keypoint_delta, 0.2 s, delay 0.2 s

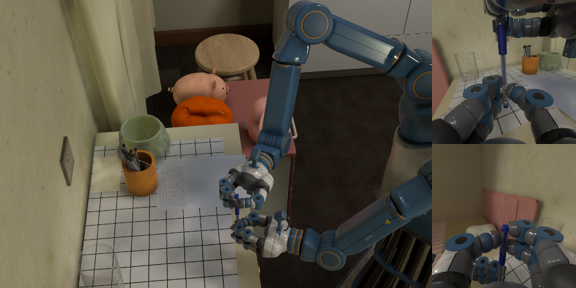R 12 1033 851, -45 -2 -89, -89 -1 45, 5, tips 0 -14 107, 17 14 109, -14 14 109. L 24 1132 845, -95 0 30, 30 0 95, 1, tips 0 14 116, 14 -10 120, -16 -10 120. Camera 1248, -2 70 71, 100 3 0

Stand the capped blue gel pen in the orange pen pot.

R501507502495502502504502497t500510492i498490493m499491493 L499497500499498495502498504t500487492i502521486m501520487
